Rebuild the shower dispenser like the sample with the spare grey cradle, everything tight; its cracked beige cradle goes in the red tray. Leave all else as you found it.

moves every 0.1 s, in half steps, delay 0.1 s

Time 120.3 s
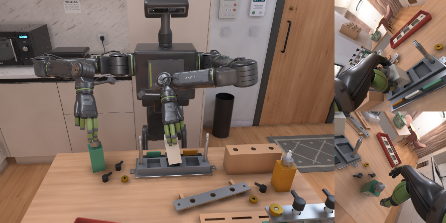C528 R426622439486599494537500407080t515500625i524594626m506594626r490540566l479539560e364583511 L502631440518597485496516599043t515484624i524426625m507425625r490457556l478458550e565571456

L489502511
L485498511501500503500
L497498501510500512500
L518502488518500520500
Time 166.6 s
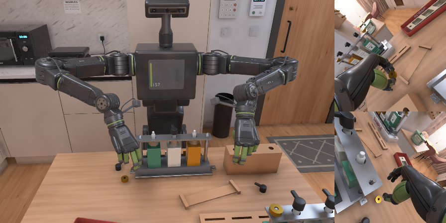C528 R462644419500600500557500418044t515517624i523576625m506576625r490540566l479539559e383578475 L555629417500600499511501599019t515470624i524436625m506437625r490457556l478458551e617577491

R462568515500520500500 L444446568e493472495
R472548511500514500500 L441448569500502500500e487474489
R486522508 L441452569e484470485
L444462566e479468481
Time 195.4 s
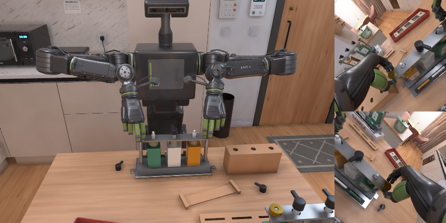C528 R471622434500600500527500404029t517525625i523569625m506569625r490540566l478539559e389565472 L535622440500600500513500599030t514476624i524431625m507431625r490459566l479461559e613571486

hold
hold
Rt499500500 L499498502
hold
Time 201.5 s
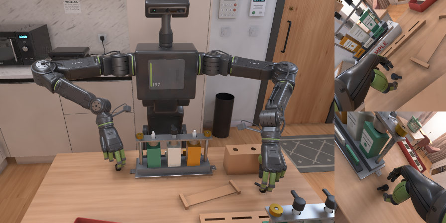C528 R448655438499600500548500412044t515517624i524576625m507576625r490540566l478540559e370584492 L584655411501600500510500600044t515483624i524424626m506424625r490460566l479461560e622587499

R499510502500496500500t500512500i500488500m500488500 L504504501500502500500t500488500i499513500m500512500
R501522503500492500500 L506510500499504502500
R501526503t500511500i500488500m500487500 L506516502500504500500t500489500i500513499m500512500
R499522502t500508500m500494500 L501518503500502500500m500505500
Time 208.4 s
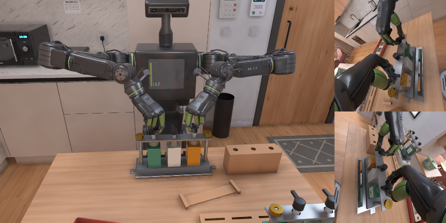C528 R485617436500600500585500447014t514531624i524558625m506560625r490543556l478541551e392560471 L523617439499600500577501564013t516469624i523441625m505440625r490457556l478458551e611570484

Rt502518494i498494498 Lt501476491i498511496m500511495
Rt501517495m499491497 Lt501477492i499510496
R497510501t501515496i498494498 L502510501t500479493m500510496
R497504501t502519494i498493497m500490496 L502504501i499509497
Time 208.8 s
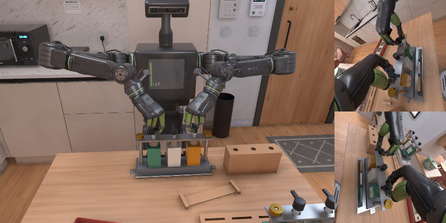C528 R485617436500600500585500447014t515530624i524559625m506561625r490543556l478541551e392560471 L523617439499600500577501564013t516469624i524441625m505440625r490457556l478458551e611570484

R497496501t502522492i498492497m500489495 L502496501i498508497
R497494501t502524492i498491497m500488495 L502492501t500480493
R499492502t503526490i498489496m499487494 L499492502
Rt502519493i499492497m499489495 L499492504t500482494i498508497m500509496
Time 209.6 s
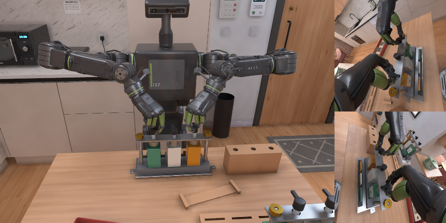C528 R485616436499600500585501448014t515531624i524559625m506561626r490543556l478541551e392560471 L523616439499600501577500564014t515468624i524441625m505439625r490457556l478458551e611570484

Rt501516495i498494498m499490496 Lt500481494m501510495
Rt501511497i499496499m499493497 Lt500485496i499507498m500508497
R499498502t500504499i500498500m500497499 L499498502t500495499i500502499m500503499
R499502502t500499500i500501500m501501500 L499502502t500501500i500499500m499499500
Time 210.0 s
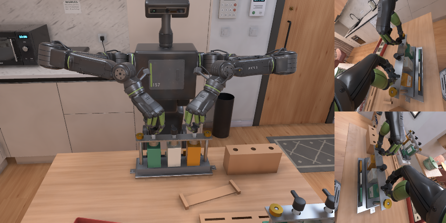C528 R485616436499600500585501448015t515531624i524560625m506561626r490543556l478541551e392560471 L523616439499600501577500564014t515469624i524441625m506439625r490457556l478458551e611570484

Rt500497500i500503500m501503500 Lt500503500i500497500m500497500
R499504504t500495500i500505500m500505500 L501502503t500505500i500495500m500495500
R499502504t500493500i500509500m500508499r500500503l500500503 L501500503t500506500i500491500m500493500r500502504l500502504
R499494502t500497500i500507500m500507499r500499504l500499503 L499496502t500504500m501495500r500501504l500501503
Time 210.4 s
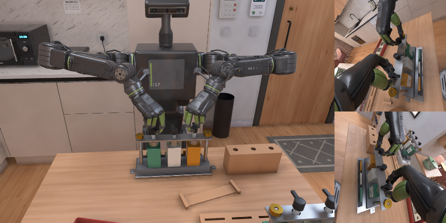C528 R485617436499600500585501448023t515526624i524564626m507565626r490543556l478541551e392560471 L523616439499600501577500564022t515473624i524437625m505434626r490457556l478458551e611570484

R499484502i500504500m500503499r500498507l501498506 L499486502i500496500r500502507l501502506
R499478502r500499504l500499504 L499478504r500500504l500500503
R501472503m500499500r500501504l500500503e503484503 L500472504r500500503l500500503
R501472503r500500502l500500502 L499472502r500500502l500500502
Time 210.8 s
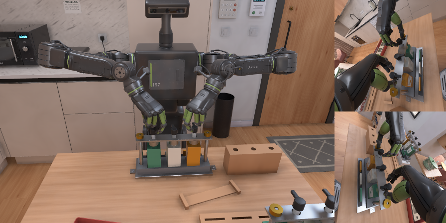C528 R485614436499600500585501448031t515524624i524569626m507570625r490541562l478540556e392560472 L523614439499600501577500564030t515476624i524431625m506431626r490459562l478460556e611569484

R501482503m500499500r500500502 L499480502t500499500r500500502
R499492502
Rr500499501l501500501 Lr500500502l501500501
Rr500499501 Lr500501501
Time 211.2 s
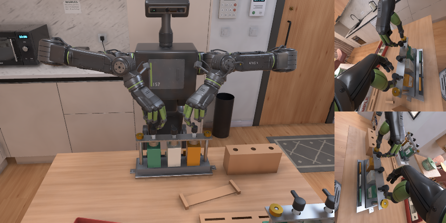C528 R485610436499600500585501448030t515524624i524569626m507569625r490541565l478540558e392557472 L523610439499600501577500564030t515475624i524431625m506431626r490459564l478460558e611567484

Rt500505500i500494500m500495500r500499501 Lt500495500i500504500m500506499r500501501l501501501
R496500499 L503502499
R493502495i500494500m500495500 L503504497498498499500i500504500m500506500
R493502495t500504500i499494500m500495500 L501504498t500496500i500505500m500504500
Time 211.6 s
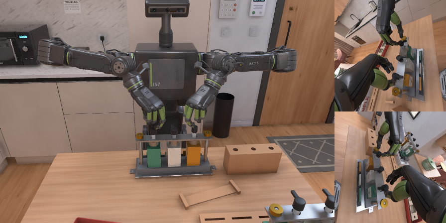C528 R485611436499600500585501448021t515528624i524564626m507565625r490540566l479540559e392557472 L523611438499600501577500564021t515471624i524434625m506436625r490460566l479461559e611568484

Rt500504500i500494500m500495500l500499501 Lt500496500m500504500
R499500502t500504500i500494500m500495500 L499500502t500496500i500505500m500505500
R500500504t500504500i500494500m500495500 Lt500496500i500505500m500505500
R500502504t500504500i500494500m500495500 L501500503t500496500i499505500m500505500
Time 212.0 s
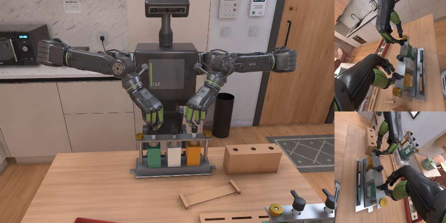C528 R484611435499600500585501448009t515533624i524556626m507558625r490540566l479539560e392558472 L523611438500600500576500564010t515466624i524440625m506442625r490460566l479461559e611568484

Rt500504500i500494499m500495500 Lt500496500i499505500m500505500
R499500502t500504500m500495500 L499500502t500496500i500505500m500505500
R499500502t500504500m500495500 Lt500496500i500505500m500505500
R499506502t500504500 L499500502t500496500i500505500
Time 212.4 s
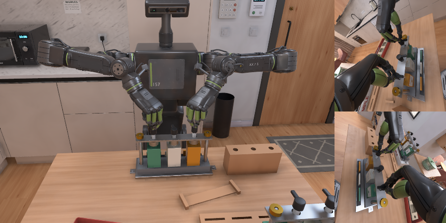C528 R484612435499600500585501448000t515538624i524551625m507552625r490540566l479539560e392558472 L524612438500600500576500564000t515461624i524446626m506448625r490460566l479461559e611568484

R499510502t500505500 Lt500495500
R499516504t500501500 L499504504t500497499i500502499m500502499
R497526503t500506498i499498500m499497499r500500499l500501499 L499510502t501491497i499505498m500505498r500500498l500500498
R497532503t501512495i498495498m499494497r500500497l501500497 L499518502m500504498r500500497
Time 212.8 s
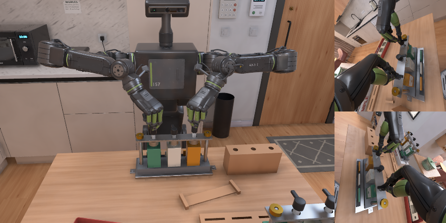C528 R484613435500600499585500448000t515540625i524550625m507550625r490540566l479539560e392559472 L523612438499600500576501564000t515459625i524449625m506449625r490460566l479461559e611568484

R495538502t502518493i498493497m499491496 L499526502t501486495i498507498m499506497l501500497e500504500
R496532500i498493497r500500497l501500497 L500532500t502482493i498507497m499507496r500500497
R494528500r500500497l501500497 L501538498t502482493r500500497l501499497
R494518498 L501532496m499505497r500500497
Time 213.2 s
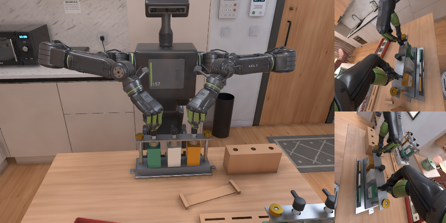C528 R485614436501600499585499447000t514540624i522545623m506546624r490540562l479539556e392560472 L523614439499600498576502565000t515459624i523453624m506452624r490460562l479461556e611569485

R494504498r500500497l500500498 L501528496503502497500m499506497r500500497l500500498
R497488497r500500497l500500498e500488504 L500518496r500500497l500500498
R497474497m499496497l500501498e502482507 L501506498l500500498
R499472497r500501498l500501498 L500490500
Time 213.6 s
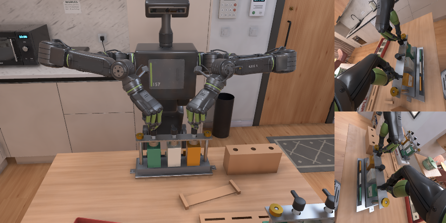C528 R484613435499600500585501448000t515541624i523547624m506547624r490540559l479539553e392559472 L523614438500600500577501564000t515458624i524452624m506452624r490460559l479460553e611569484

R500480500 L500476500r500499498l500499499
R500488504l500501499 L501470503l500499499
Rr499501499l500501499 L500478506l500499499
Rl500501499 L500488506r499499499l500499499
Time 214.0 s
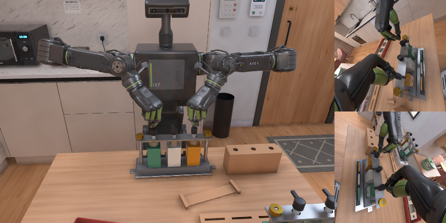C528 R484609435499600500585501448000t515542624i523548624m505548624r491541557l479540552e392557473 L524610438500600500577500564000t515457624i524451625m506452624r491459557l479459552e611567484

Rr500501499l500501499 Lr499498499
Rt501508497i499498499m500498499r500501498l500501498 L499498502
Rt501503499i500501500m501501500r500501499l500501499
R497498503500502500500t500502499m500501500r500501500l500500501 L503498503500498500500t501488495i498505498m499504497r500499499l500499499
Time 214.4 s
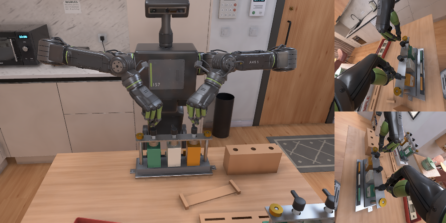C528 R484609435499600500585501448000t514541624i523549625m505548624r490542556l478542550e392557473 L524609438500600500577500564000t515457624i524451625m506452624r490458556l478458551e611567485

R476490506500510500500t500495500i502508502m501508502r500499502l500500503 L522490509500490500500t500497498i499497500m500495500r500500501l500500501
R451480509500516500500t500483501i503519502m500521502r500499506l501498506 L546480515500484500500t500516501i501482502m500480502r500502506l501502505
R434472511498522499500t500474501i501526501m500526501r500498509l501498507 L563472520498478499500t500528501i501472501m500471502l501502505
R425468512498526499500i500522499m500522499l500499504 L573470522498474499500t500528501i501474500m500475501r500502508l501502507
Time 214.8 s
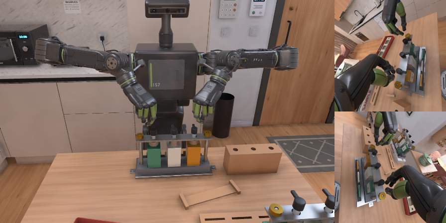C528 R477607436500600500580501440016t515531625i526561627m506563626r490541560l478541555e388557477 L530607440500600500571500570008t515464624i524441626m506440626r490459559l479460554e614567489

R421468510499526502500t500488499i498513499l500500502 L576470521500472500500i499485499e535502565
R424472509501526503500r500500502l500500502 L574472520502474501500t500506499i499495499r500500504
R436476510502522501500l500500501 L562476517501478498500t500501500
R453482505500516500500e477504536 L546482514501484498500
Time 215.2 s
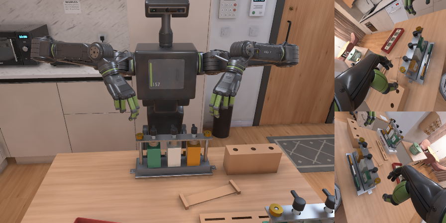C528 R460600438500600500567500426049t515515624i524579626m506579625r490540566l478540559e377560489 L547601444499600500556501583050t515486624i524421625m506420626r490460566l479461559e622568503

R473490503500510500500l501499501e490498520 L525488507
R492496503 L507494503500498500500
L500498500
hold
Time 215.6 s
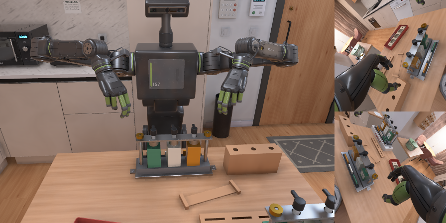C528 R456599438500600500562500422050t515515624i524579626m506579625r490540566l479539560e374560494 L551599445500600500551500586050t515486624i524421625m506420626r490460566l479461559e624570508

hold
hold
hold
hold
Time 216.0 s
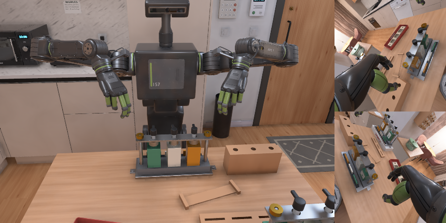C528 R456599439500600500562500422050t515515624i524579626m506579625r490540566l479539560e374560494 L551599445500600500551500586050t515486625i524421625m506420626r490460566l479461559e624570508

R499498502
hold
hold
R499498502
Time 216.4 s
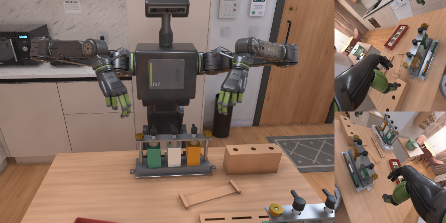C528 R456599438500600500562500422050t515515624i524579626m506579625r490540566l479539560e374560494 L551599445500600500551500586050t515486625i524421625m506420626r490460566l479461559e624570508

hold
hold
hold
hold
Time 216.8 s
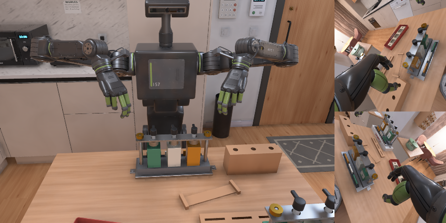C528 R456599438500600500562500422050t515515624i524579626m506579625r490540566l479539560e374560494 L551599445500600500551500586050t515486625i524421625m506420626r490460566l479461559e624570508

done
